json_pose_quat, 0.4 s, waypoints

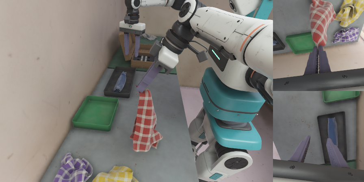R 518 -212 282, 0 0 -100, 95 -31 0, 50. L 430 189 329, 46 -3 -89, 4 100 -2, 4. Base. Camera 409 623 624, 7 -81 -58, -99 -11 4
{"right": {"position": [0.518, -0.212, 0.282], "rotation": [0.002, 0.810, 0.587, -0.001], "gripper": 0.050}, "left": {"position": [0.430, 0.189, 0.329], "rotation": [0.236, 0.015, 0.972, -0.014], "gripper": 0.004}, "base": [0.000, 0.000, 0.000]}

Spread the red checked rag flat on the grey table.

{"right": {"position": [0.518, -0.212, 0.283]}, "left": {"position": [0.464, 0.135, 0.369], "rotation": [0.326, 0.014, 0.944, -0.048], "gripper": 0.005}}
